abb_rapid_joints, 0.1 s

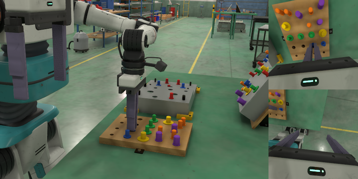R joints 119 78 -89 132 115 -107 58, 289 -309 244, 0 0 -100, 0 -100 0, 128. L joints 75 16 -87 102 -104 93 -94, 385 10 38, 0 0 -100, 0 -100 0, 8. Torso joints 390. Base. Camera 618 -824 413, -25 92 -29, 96 27 3
T_ROB_R: MoveAbsJ [119.2,78.0,-88.9,132.1,115.2,-107.3,58.1], vmax, fine, tool0;
T_ROB_R: g_MoveTo 128.0;
T_ROB_L: MoveAbsJ [75.4,15.8,-86.7,102.3,-103.9,92.6,-94.2], vmax, fine, tool0;
T_ROB_L: g_MoveTo 8.3;
Set_torso [389.7];
Set_base [0.0,0.0,0.0];

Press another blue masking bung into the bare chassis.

T_ROB_L: MoveAbsJ [75.5,15.7,-86.6,102.3,-103.8,92.6,-94.2], vmax, fine, tool0;
T_ROB_L: g_MoveTo 0.0;
Set_base [0.0,0.1,0.0];
